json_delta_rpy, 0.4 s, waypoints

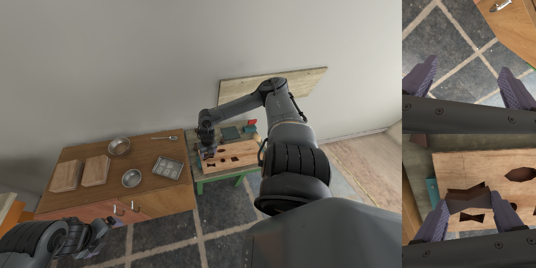R 273 -488 74, -6 -4 -100, -78 -62 7, 65. L 519 18 177, 3 -5 -100, -32 -95 4, 94. Base. Head -72 53. Camera 183 -70 829, 19 -58 -80, -95 -31 0

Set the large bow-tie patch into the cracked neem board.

{"right": {"position": {"x": -0.1, "y": -0.3, "z": -5.3}, "rotation": {"roll": -0.2, "pitch": 0.0, "yaw": -0.3}, "grip": 0.58}, "left": {"position": {"x": 0.3, "y": -0.6, "z": 0.1}, "rotation": {"roll": -0.1, "pitch": 0.0, "yaw": 0.0}}, "head": {"pan": 0.1, "tilt": -0.1}}
